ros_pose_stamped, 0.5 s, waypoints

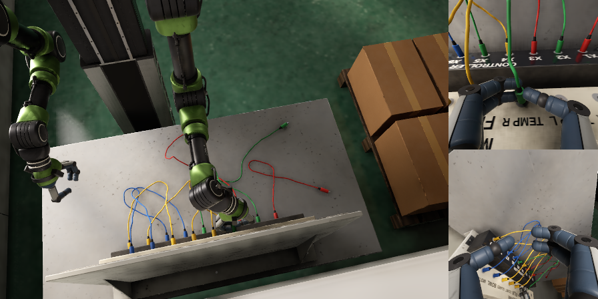R 318 -201 1064, 10 24 -97, -94 34 -1, 24, tips 0 -21 129, 12 20 131, -12 20 130. L 539 289 1007, 26 0 -96, 12 99 4, 3, tips 0 7 125, 12 -10 130, -12 -14 131. Base. Camera 725 216 2153, -37 7 -93, 19 98 0
right_pose: {position: {x: 0.3176, y: -0.2007, z: 1.0643}, orientation: {x: -0.570, y: 0.811, z: 0.071, w: 0.109}}
right_gripper: {position: 0.0239}
right_thumb: {thumb_x: 0.0000, thumb_y: -0.0212, thumb_z: 0.1295}
right_index: {index_x: 0.0115, index_y: 0.0199, index_z: 0.1308}
right_middle: {middle_x: -0.0115, middle_y: 0.0195, middle_z: 0.1303}
left_pose: {position: {x: 0.5393, y: 0.2889, z: 1.0069}, orientation: {x: 0.063, y: 0.989, z: 0.010, w: 0.132}}
left_gripper: {position: 0.0027}
left_thumb: {thumb_x: 0.0000, thumb_y: 0.0075, thumb_z: 0.1246}
left_index: {index_x: 0.0115, index_y: -0.0103, index_z: 0.1303}
left_middle: {middle_x: -0.0115, middle_y: -0.0144, middle_z: 0.1306}
base: {forward: 0.0000, left: 0.0000, turn_left: 0.000}

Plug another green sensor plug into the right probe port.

right_pose: {position: {x: 0.3187, y: -0.2005, z: 1.0640}, orientation: {x: -0.570, y: 0.811, z: 0.071, w: 0.108}}
right_gripper: {position: 0.0242}
right_thumb: {thumb_x: 0.0000, thumb_y: -0.0221, thumb_z: 0.1293}
right_index: {index_x: 0.0115, index_y: 0.0198, index_z: 0.1310}
right_middle: {middle_x: -0.0115, middle_y: 0.0198, middle_z: 0.1304}
left_pose: {position: {x: 0.5509, y: 0.2896, z: 1.0085}, orientation: {x: 0.062, y: 0.989, z: 0.010, w: 0.134}}
left_gripper: {position: 0.0000}
left_thumb: {thumb_x: 0.0000, thumb_y: -0.0065, thumb_z: 0.1153}
left_index: {index_x: 0.0115, index_y: 0.0033, index_z: 0.1213}
left_middle: {middle_x: -0.0115, middle_y: 0.0037, middle_z: 0.1217}
base: {forward: 0.0001, left: 0.0000, turn_left: 0.000}
